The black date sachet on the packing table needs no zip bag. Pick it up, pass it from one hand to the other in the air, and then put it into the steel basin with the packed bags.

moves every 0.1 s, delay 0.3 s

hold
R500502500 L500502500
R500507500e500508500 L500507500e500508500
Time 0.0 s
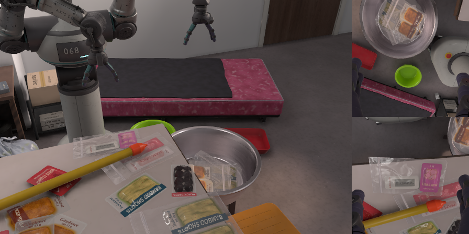C533 R442626488500600500593500536083t500450596i508549597m492549597e391562494 L519607523500600500407500464083t500550596i508451597m492451597e466553536

R500512500e500513500 L500512500e500513500
R500510500e499511500 L500510500e500512500
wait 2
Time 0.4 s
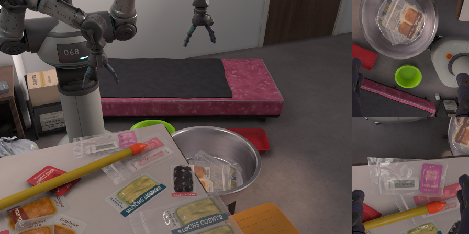C533 R442629488500600500593500536083t500450596i508549597m492549597e392563494 L519609523500600500407500464083t500550596i508451597m492451597e466554536

hold
hold
R497501497501507498500 L498503492498500499500
R495501492503514497500t500504500i500496500m500496500 L497505482497501498500
R492501487504521495500t500508500i500493500m500493500 L496508472495502498500
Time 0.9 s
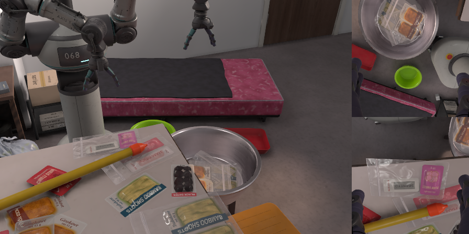C533 R442630487500600500593500536083t500450596i508549597m492549597e391566494 L519611523500600500407500464083t500550596i508451597m492451597e466557536

R491501485505526494500t500510500i500490500m500490500 L496510465494502497500
R491501484505528493500t500509501i500497501m500497501 L496511463493502496500
R492502483505529493500t500516502i500488502m500488502 L496511463493502496500
R492503484506529493500t500498500i500499500m500499500 L495512463493502497500
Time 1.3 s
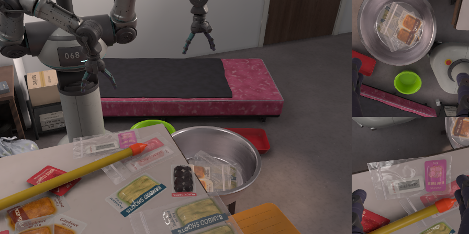C533 R441630485504600503597496523083t500452596i508547597m492547597e388565493 L518613517502600497406501465083t500550596i508451597m492451597e465557533

R492503484506528493500t500498499i500499499m500499499 L495513463493503497500
R493502484505528493500t500496498i500501498m500501498 L495513463493503496500
R494502484505529493500t500501499i500501499m500501499 L495513463493502496500
R494503485505529493500t500517499i500487500m500487500 L495514464493502497500
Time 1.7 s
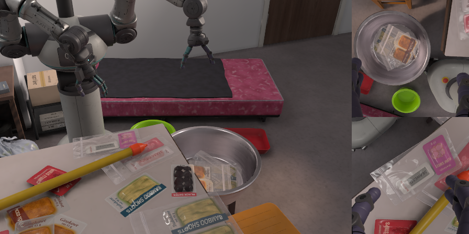C533 R437632477518598506595485474058t500466598i508536599m492536599e382564490 L516618499507599485405502468083t500550596i508451597m492451597e464560528

R494504485505528493500t500501500i500499500m500499500 L495514464493502497500
R495503485506528493500t500508500i500494500m500494500 L494515464493502496500
R496503485506528493500t500492499i500505499m500505499 L494515464493502496500
R497504485505528493500 L494516465493503496500
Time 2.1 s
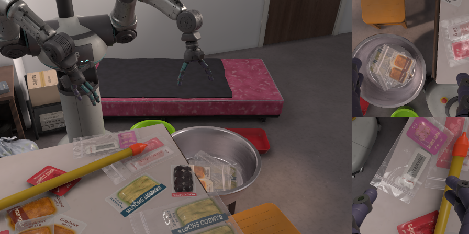C533 R434633470530595504573479435060t500465597i508536597m492536597e378564490 L514624483511596475404504471083t500550596i508451597m492451597e465564522

R498504485505529493500 L494516465493503496500
R498504485505529493500i500502500m500502500 L494517465493502496500
R498505485505528494500t500499500 L494517466493502497500
R499505485506528494500 L494518466493503497500
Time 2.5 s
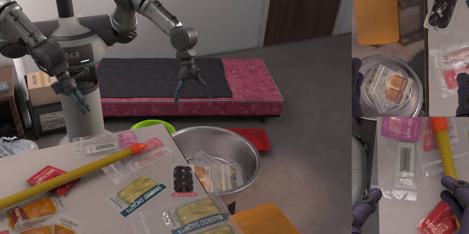C533 R433634463541591496537480410058t500466596i508534597m492534597e377563489 L511631467516592465404506474083t500550596i508451597m492451597e465571516

R500505486506528493500 L494518466493503496500
R501505486505528493500 L494519466493502496500
R501505486505528493500 L494519468493502497500
R501504488504524494500 L494516472494502497500
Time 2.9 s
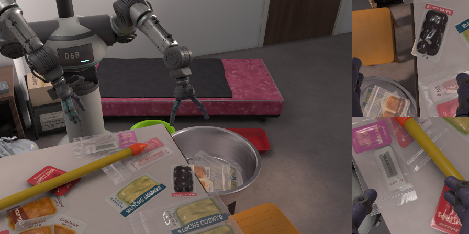C533 R432636457545588486499485401062t500463596i508536597m492536597e378564490 L509638453518588456403508476083t500550596i508451597m492451597e467580509

R501503491503518496500 L495512478495502497500
R501503493502513497500 L497509485496501498500
R501502496501509498500 L498506491
R501500498501504499500 L499503496
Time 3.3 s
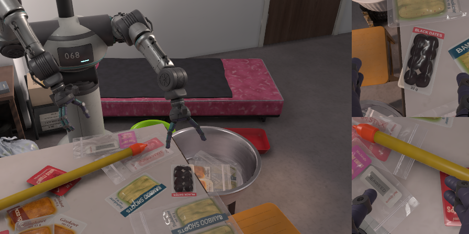C533 R432639451546585473454496411063t500463596i508536597m492536597e383565490 L506647437522581446403512479083t500550596i508451597m492451597e467592504

hold
hold
L500499500
hold
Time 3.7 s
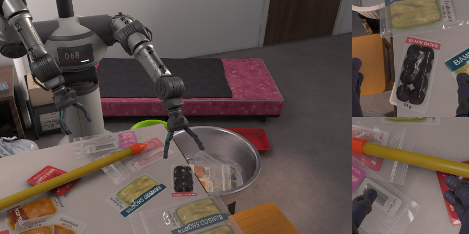C533 R433639448544584468442500419063t500463596i508536597m492536597e385565491 L505649433522579443403513479083t500550596i508451597m492451597e468597502

hold
L505502502501504497500
L510504504502507494500
L513506506503509492500
L514507506504511490500
L512509505505513489500
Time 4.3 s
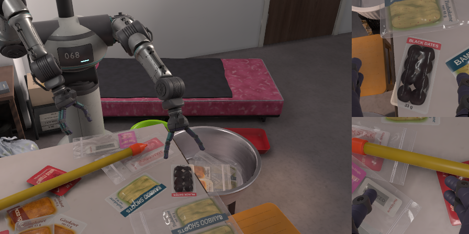C533 R433639448544584469442500418063t500463596i508536597m492536597e385565491 L505650433522579443403513480083t500550596i508451597m492451597e468598502

L510509505505513489500
L508509504504513490500
L507509503504512490500
L505510502505512489500
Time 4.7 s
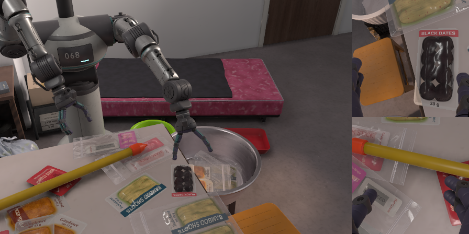C533 R433639448544584469442500418063t500463596i508536597m492536597e385565491 L511653435524579444404529499083t500550596i508451597m492451597e472600503

L503510501505512490500
L502512501503508494500
L502513501
L501510501500500499500
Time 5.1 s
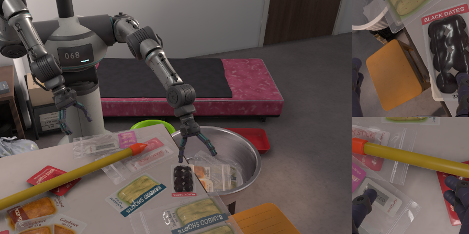C533 R433639448544584469442500418063t500463596i508536597m492536597e385565491 L514657436526579444410541516083t500550596i508451597m492451597e475603504

L500506500
L499504500
hold
L500500500
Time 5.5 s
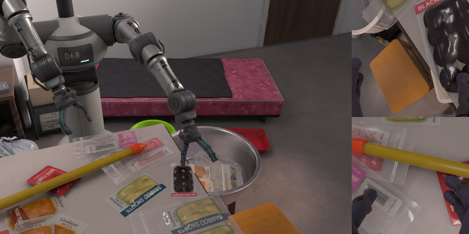C533 R433639448544584469442500418063t500463596i508536597m492536597e385565491 L515662437527579444416547526083t500550596i508451597m492451597e476607504

hold
hold
hold
hold
hold
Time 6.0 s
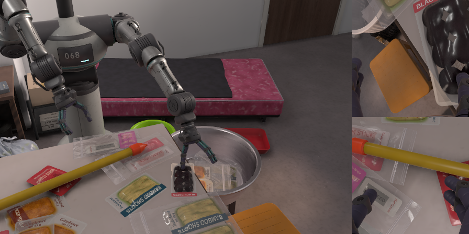C533 R433639448544584469442500418063t500463596i508536597m492536597e385565491 L515663437527579444416548526083t500550596i508451597m492451597e476608504

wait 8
Lt500501500
hold
hold
hold
hold
Lt500500499
hold
hold
hold
hold
hold
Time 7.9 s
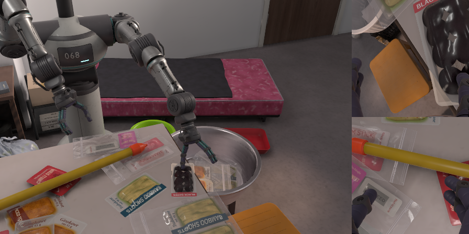C533 R433639448544584469442500418063t500463596i508536597m492536597e385565491 L515663437527579444416548526083t500550596i508451597m492451597e476608504

hold
Lt500500501
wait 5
Lt500500499
hold
hold
hold
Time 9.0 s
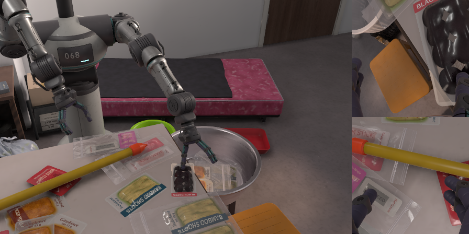C533 R433639448544584469442500418063t500463596i508536597m492536597e385565491 L515663437527579444416548526083t500550597i508451597m492451597e476608504

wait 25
L500502500
L499503500
L496503500500498501500
L491502500500495502500t500500501
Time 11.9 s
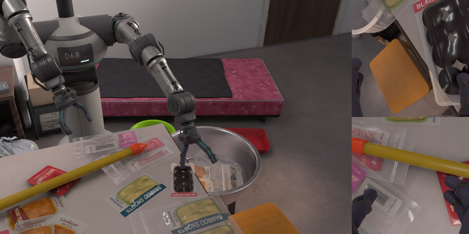C533 R433639448544584469442500418063t500463596i508536597m492536597e385565491 L515663437527578444416548526083t500550595i508451597m492451597e476608504

L487502500499491503500
L485502500499489504500t500503500
L484503502499488504500
L484503503499487504500t500505498
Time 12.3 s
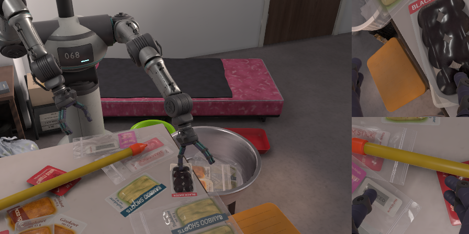C533 R433639448544584469442500418063t500463596i508536597m492536597e385565491 L513664437529579446414546521083t500547597i508451597m492451597e474607503

L484503505499486505500t500507497
L485503506499486505500t500507496
L487503508499486505500t500508496
L488503509499486505500t500507496
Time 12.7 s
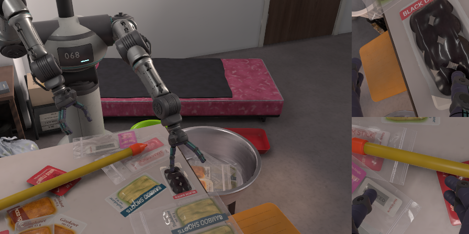C533 R433639448544584469442500418063t500463596i508536597m492536597e385565491 L506665438533580450409540504083t500546598i508451597m492451597e467605501

L488503510499486505500t500506496
L489503510499487504500t500505497
L490502509499488504500
L492502508499490503500
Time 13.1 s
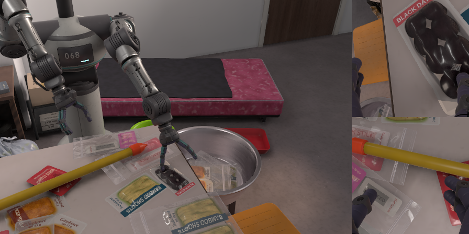C533 R433639448544584469442500418063t500463596i508536597m492536597e385565491 L501666441536582456407533484083t500551596i508451597m492451597e459602499

L495501505500494502500t500502499e497497500
Lt500501500e501498500
hold
Lt500500501
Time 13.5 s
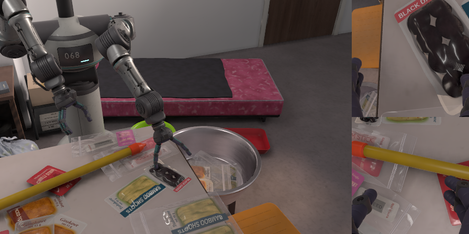C533 R433639448544584469442500418063t500463596i508536597m492536597e385565491 L497667445539583461409528469083t500553594i508451597m492451597e453601499

hold
Lt500499500
Lt500499500
Lt500499500
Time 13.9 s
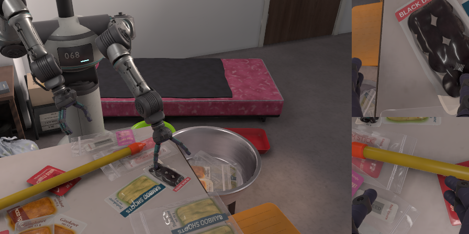C533 R433639448544584469442500418063t500463596i508536597m492536597e385565491 L497667445539584461409527468083t500553595i508451597m492451597e453600499

Lt500499500
Lt500498501
hold
hold
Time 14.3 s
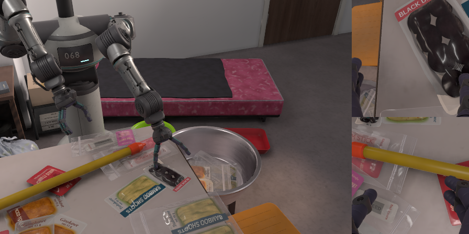C533 R433639448544584469442500418063t500463596i508536597m492536597e385565491 L497667445538584461409527468083t500551595i508451597m492451597e453600499

Lt500497501
hold
Lt500497501
hold
Lt500497502
hold
Lt500496502
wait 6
Lt500496501
hold
hold
hold
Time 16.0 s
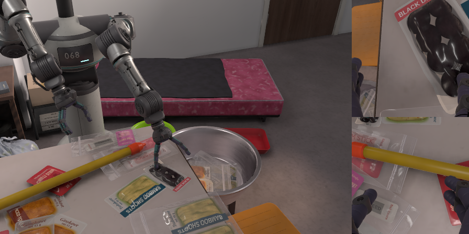C533 R433639448544584469442500418063t500463596i508536597m492536597e385565491 L497666445538584461409527468083t500550596i508451597m492451597e453600499

hold
Lt500498501
hold
hold
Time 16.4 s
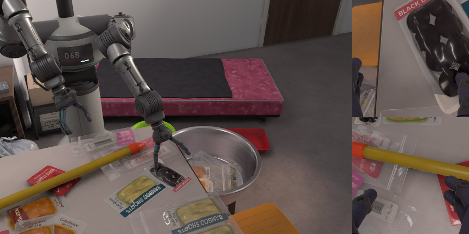C533 R433639448544584469442500418063t500463596i508536597m492536597e385565491 L497667445538584461409527468083t500549596i508451597m492451597e453600499

Lt500498501
hold
hold
hold
Lt500499501
hold
hold
Lt500499500
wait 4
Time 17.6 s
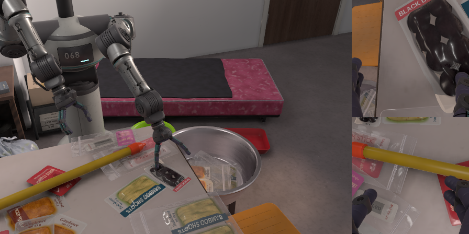C533 R433639448544584469442500418063t500463596i508536597m492536597e385565491 L497666445538584461409527468083t500549597i508451597m492451597e453600499

hold
Lt500499500
Lt500499500
Lt500500501
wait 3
Lt500500499
hold
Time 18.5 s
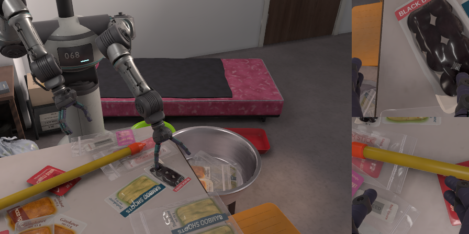C533 R433639448544584469442500418063t500463596i508536597m492536597e385565490 L497666445538584461409527468083t500550597i508451597m492451597e453600499

hold
Lt500501499
hold
hold
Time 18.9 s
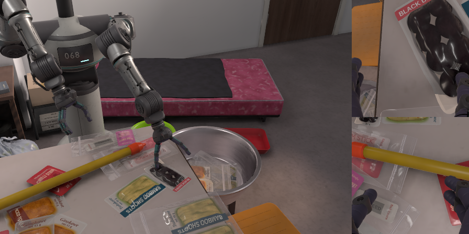C533 R433639448544584469442500418063t500463596i508536597m492536597e385565490 L497666445538584461409527468083t500549596i508451597m492451597e453600499

hold
hold
hold
Lt500501500
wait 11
Lt500502500
hold
hold
hold
hold
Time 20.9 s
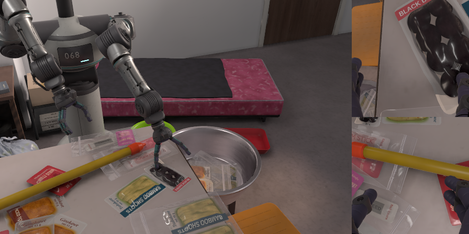C533 R433639448544584469442500418063t500463596i508536597m492536597e385565491 L497667445538584461409527468083t500550596i508451597m492451597e453600499

Lt500502499
hold
Lt500502498
hold
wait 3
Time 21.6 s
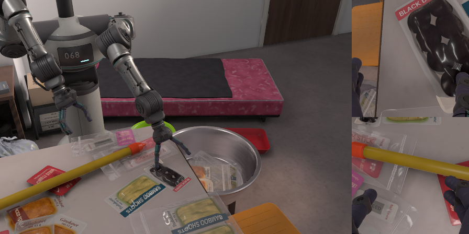C533 R433639448544584469442500418063t500463596i508536597m492536597e385565490 L497666445538584461409527468083t500550596i508451597m492451597e453600499

hold
hold
hold
hold
Lt500501500
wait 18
Lt500501500
hold
hold
hold
hold
hold
hold
hold
hold
L497501498
L493501496
L490501494t500502499e499501500
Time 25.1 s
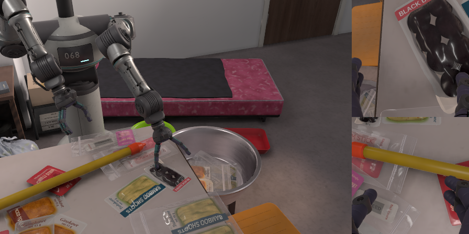C533 R433639448544584469442500418063t500463596i508536597m492536597e385565491 L497666445538584461409527468083t500550596i508451597m492451597e453600499

L489501493
R500500500 L488501495t500505498e499499500
L488501498e498496501
L492501502t500506497e498495501
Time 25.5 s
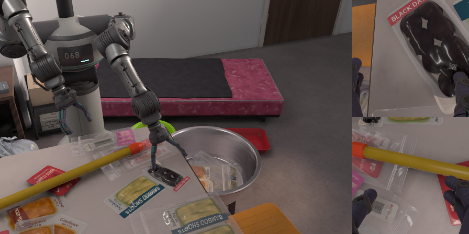C533 R433639448544584469442500418063t500463596i508536597m492536597e385565491 L494666443538584461409527468083t500547597i508451597m492451597e452601499

L494501506e497494501
Lt500505497
Lt500504498
hold
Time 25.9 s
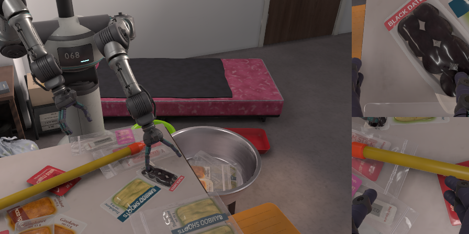C533 R433640448544584469442500418063t500463596i508536597m492536597e385565491 L490666443538584461409527468083t500549596i508451597m492451597e452599500

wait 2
Lt500501500
hold
Lt500501500
Lt500501500
Lt500501500
hold
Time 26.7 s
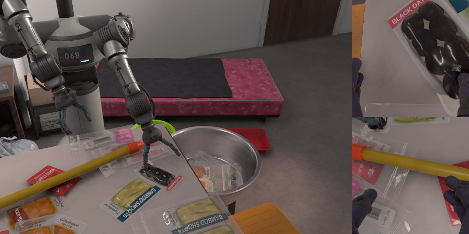C533 R433639448544584469442500418063t500463596i508536597m492536597e385565491 L490667444538584461409527468083t500551596i508451597m492451597e451598500

hold
Lt500501499
hold
Lt500501499
